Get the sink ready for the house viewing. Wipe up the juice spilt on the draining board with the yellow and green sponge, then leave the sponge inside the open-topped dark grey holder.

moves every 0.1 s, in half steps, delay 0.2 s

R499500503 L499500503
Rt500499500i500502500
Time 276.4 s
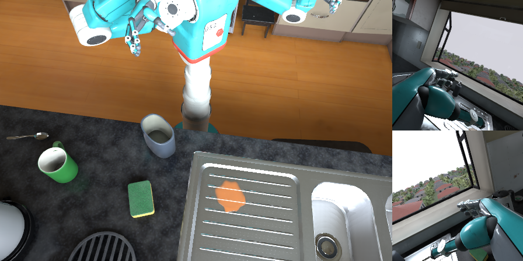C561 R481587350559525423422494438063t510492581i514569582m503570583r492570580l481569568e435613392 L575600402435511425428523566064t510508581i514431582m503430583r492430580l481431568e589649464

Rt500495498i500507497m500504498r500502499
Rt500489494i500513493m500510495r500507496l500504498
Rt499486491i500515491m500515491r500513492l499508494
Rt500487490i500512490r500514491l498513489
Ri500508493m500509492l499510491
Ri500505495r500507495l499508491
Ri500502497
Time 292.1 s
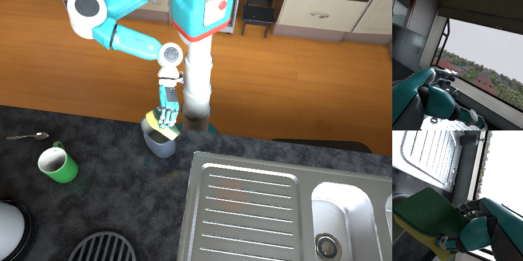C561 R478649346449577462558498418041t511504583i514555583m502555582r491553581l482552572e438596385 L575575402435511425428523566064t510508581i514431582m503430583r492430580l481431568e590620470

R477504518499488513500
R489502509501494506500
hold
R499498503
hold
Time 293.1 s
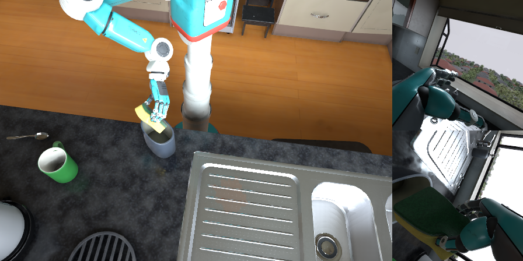C561 R472650350445571456567507426041t511504583i514555583m502555582r491553581l482552572e438590387 L575575402435511425428523566064t510508581i514431582m503430583r492430580l481431568e590620469

hold
hold
R501514502499500498500
R500530500500498496500
R502550504500498496500
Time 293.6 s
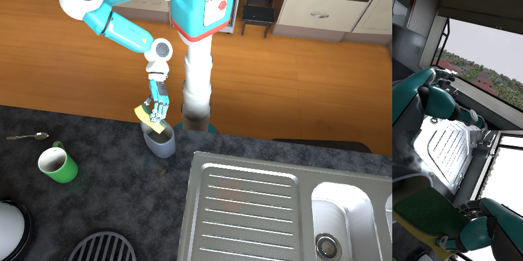C561 R472651350445571456567507426041t511504583i514555583m502555582r491553581l482552572e438591386 L575575402435511425428523566064t510508581i514431582m503430583r492430580l481431568e590620469

R503562507
R504566509499500498500
R504564509
R504556509
R503546507
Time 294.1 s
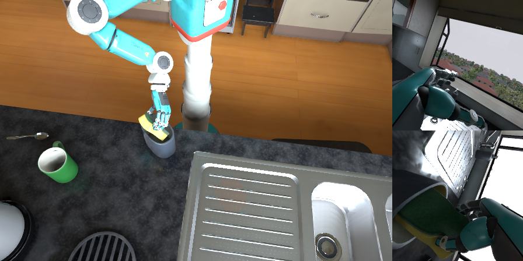C561 R473665351447572456568505426041t511504583i514555583m502555582r491553581l482552572e438605385 L575575402435511425428523566064t510508581i514431582m503430583r492430580l481431568e590620469

R500532504
R500520504
hold
hold
hold
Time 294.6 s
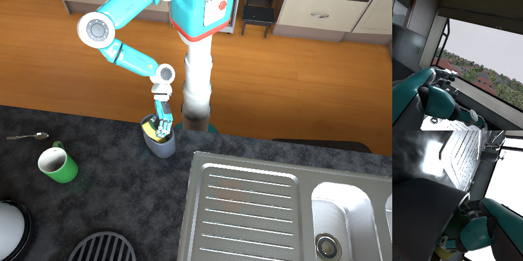C561 R473675352447572456568505426041t511504583i514555583m502555582r491553581l482552572e439613386 L575575402435511425428523566064t510508581i514431582m503430583r492430580l481431568e590620469

Rt499507500i500497500m500501501r501499500l500502500
Rt499498500i500506500m500507501r500507500l500507499
Rt499489499i500514499m500515500r500515499l500514497
Rt499487498i500516498m500515499r500515498l500514496
Rt499489497i500512497m500513498r501514497l500511496
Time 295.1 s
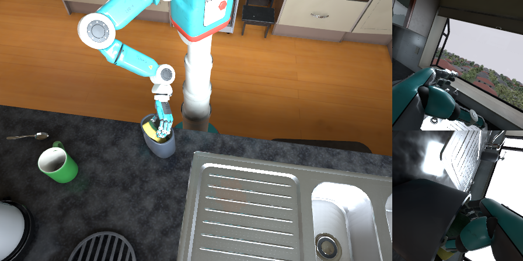C561 R473675352447572456568505427044t511503583i514557583m502557583r492556581l482554572e439613386 L575575402435511425428523566064t510508581i514431582m503430583r492430580l481431568e590620469

Rt499494498m500505499r501507498l500507496
Rt500498499i500501499
Ri500500499
R499488503t500501500r500499501l499502498
R499468503
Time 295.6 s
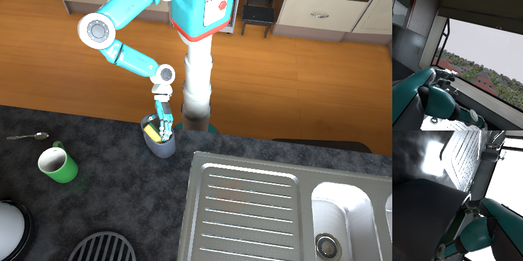C561 R473675352447572456568505427063t510489580i514571581m502573582r492573578l482570567e439613386 L575575402435511425428523566064t510508581i514431582m503430583r492430580l481431568e590620469

R498442496
R498416486
R498404479
R497402473
R498414475
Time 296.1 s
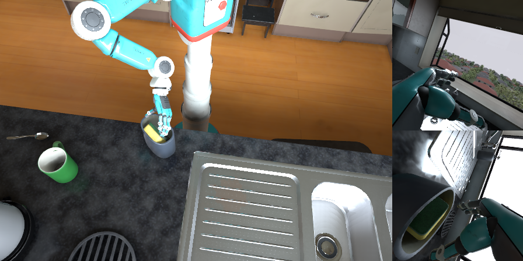C561 R473661349447573456568505427063t510490580i514569582m502573582r492572579l482570567e438598385 L575575402435511425428523566064t510508581i514431582m503430583r492430580l481431568e590620469

R498436481
R498464490e496482511
R499484498
hold
hold
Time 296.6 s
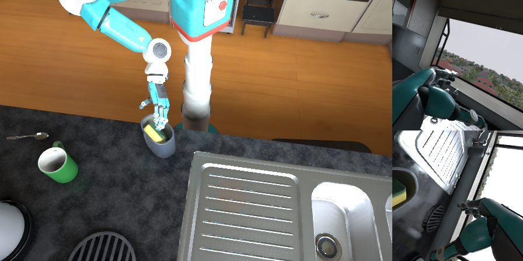C561 R473645344447573456568505427063t510490580i514570582m502573582r492572579l481571566e437587388 L575575402435511425428523566064t510508581i514431582m503430583r492430580l481431568e590620469

hold
hold
hold
hold
hold
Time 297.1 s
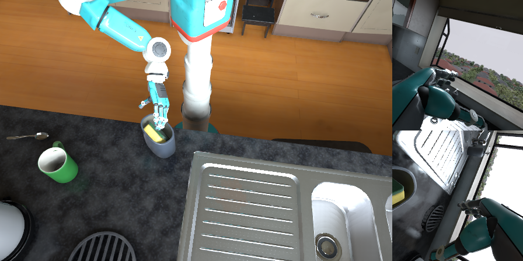C561 R473645344447572456568505427063t510490580i514571582m502573582r492572579l481571566e437587388 L575575402435511425428523566064t510508581i514431582m503430583r492430580l481431568e590620469

hold
hold
hold
hold
hold
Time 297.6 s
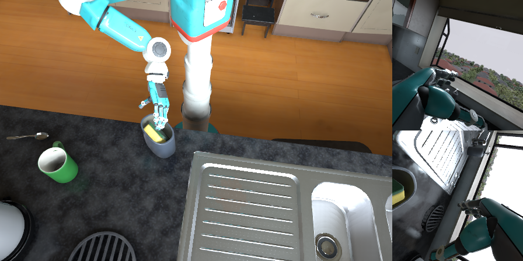C561 R473645344447572456568505427063t510490580i514571582m502573582r492572579l481571566e437587388 L575575402435511425428523566064t510508581i514431582m503430583r492430580l481431568e590620469

hold
hold
hold
hold
hold
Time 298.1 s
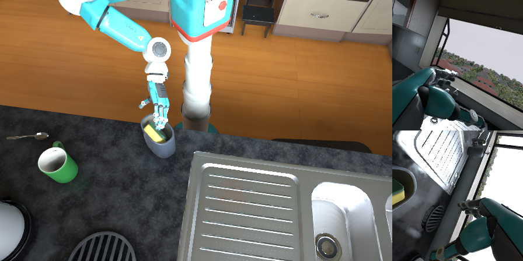C561 R473645344447572456568505427063t510490580i514571582m502573582r492572579l481571566e437587388 L575575402435511425428523566064t510508581i514431582m503430583r492430580l481431568e590620469

done
